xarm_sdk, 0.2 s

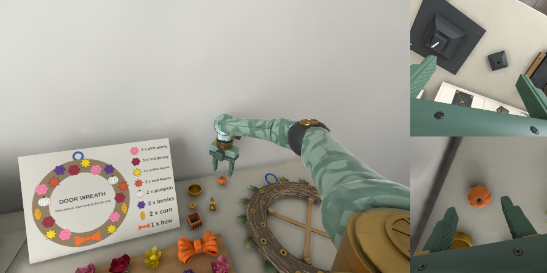R 534 -550 73, 1 0 -100, -98 -20 -1, 60. L 544 306 229, -2 -1 -100, 34 94 -1, 110. Base. Head -46 28. Camera 169 -66 551, 62 -64 -47, -72 -70 0
right.set_servo_cartesian([533.6, -549.9, 73.0, -179.6, -0.4, -78.4])
right.set_gripper_position(463)
left.set_servo_cartesian([544.0, 306.3, 229.2, -179.2, -1.2, 160.0])
left.set_gripper_position(850)
base.move(0.0, 0.0, 0.0)
head.move(-45.9, 27.7)

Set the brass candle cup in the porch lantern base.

right.set_servo_cartesian([532.0, -546.4, 59.3, -179.6, -0.4, -78.4])
left.set_servo_cartesian([543.9, 306.4, 229.3, -179.2, -1.2, 160.0])
